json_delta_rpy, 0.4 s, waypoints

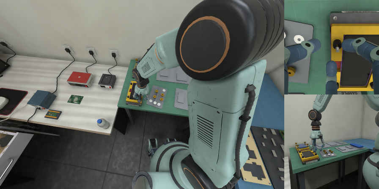R 360 210 894, 0 0 -100, 63 78 0, 36, tips 0 -27 147, 22 13 147, -22 12 146. Base. Camera 38 210 1503, 49 0 -87, -1 -100 0

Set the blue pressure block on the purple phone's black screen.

{"arm": {"position": {"x": -18.1, "y": -149.6, "z": 31.4}, "rotation": {"roll": -0.2, "pitch": -0.3, "yaw": -23.2}, "grip": 0.68, "thumb": {"thumb_x": 0.0, "thumb_y": -30.0, "thumb_z": 0.0}, "index": {"index_x": 27.0, "index_y": 15.0, "index_z": 0.0}, "middle": {"middle_x": -27.0, "middle_y": 16.0, "middle_z": 0.0}}}
